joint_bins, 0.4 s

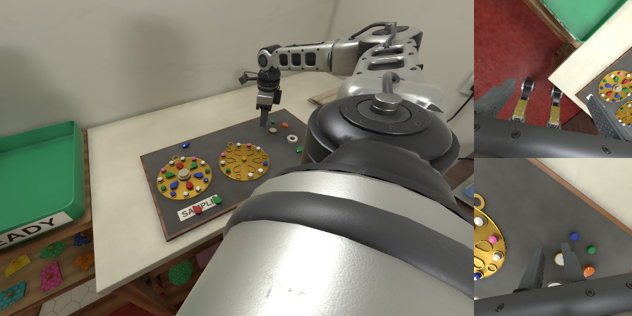R joints 84 95 -101 76 95 -74 -35, 296 -633 840, 0 1 -100, 26 -97 -1, 26. L joints 110 6 -86 70 -73 102 -114, 462 -13 1089, 0 0 -100, 0 -100 0, 110. Torso joints 375. Base. Head -60 45. Camera 81 -70 1250, 35 -61 -71, -87 -50 0

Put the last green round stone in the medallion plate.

116 107 122 59 155 135 76 61 128 128 128 128 128 128 128 255 128 128 128 128 128 128
